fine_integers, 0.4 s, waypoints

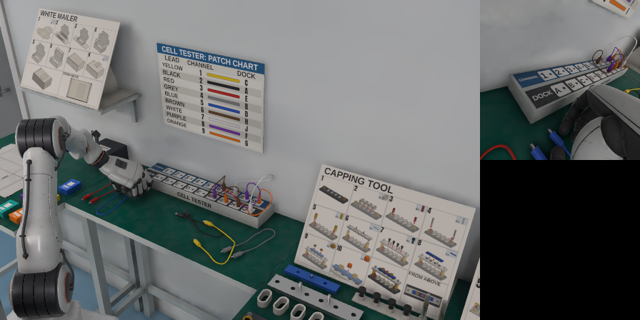R 716 125 -2, 23 7 -97, 25 -97 -1, 10, tips 24 44 154, 25 90 156, 9 62 106, -14 57 94, -31 55 85. Base. Camera -620 -691 983, 83 26 -49, 29 -96 -1
71613,12505,-240,-30563,-3928,-3766,1039,2400,4407,15439,2500,8969,15645,863,6183,10569,-1389,5689,9413,-3055,5516,8455,0,0,0

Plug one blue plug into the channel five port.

71603,12548,-349,-30529,-4007,-3774,455,2409,5006,15436,2503,8465,15639,850,6193,10570,-1419,5737,9326,-3029,5508,8455,-78,-70,5
